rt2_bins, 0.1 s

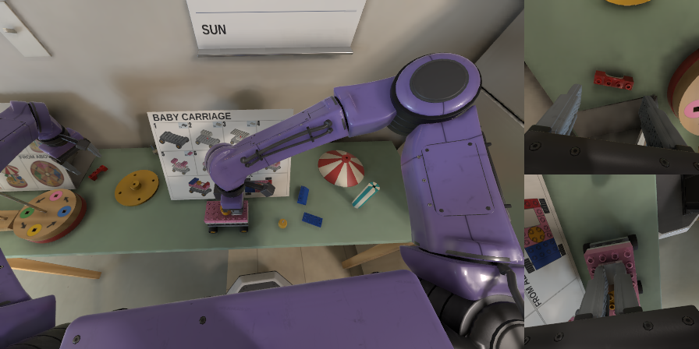R 356 35 101, 0 0 -100, -99 11 0, 13. L 606 565 77, 6 11 -99, -85 53 0, 76. Base. Camera 120 -8 616, 55 -7 -83, -12 -99 0

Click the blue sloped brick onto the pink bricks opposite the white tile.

0 128 128 132 128 128 128 219 128 128 128 128 128 128 50 128 128 128
